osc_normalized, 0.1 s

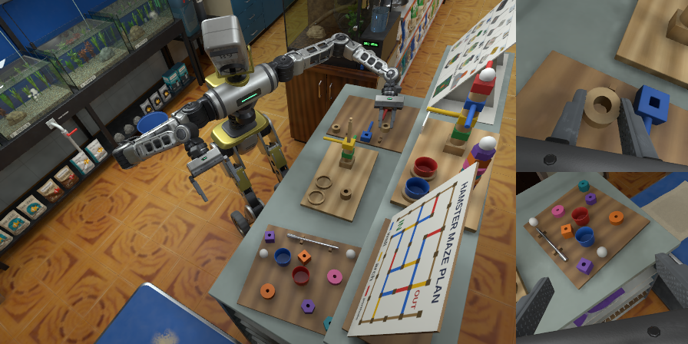R 434 -320 246, 77 0 -64, 0 -100 0, 110. L 463 430 64, 49 -60 -64, -77 -64 1, 34. Base. Camera 1071 -462 1010, -60 27 -75, 55 82 -16

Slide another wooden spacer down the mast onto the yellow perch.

[0.000, 0.000, 0.000, 0.000, 0.000, 0.000, -1.00, 0.009, -0.081, 0.100, -0.001, 0.001, -0.024, 0.98, 0.000, 0.000, 0.000]
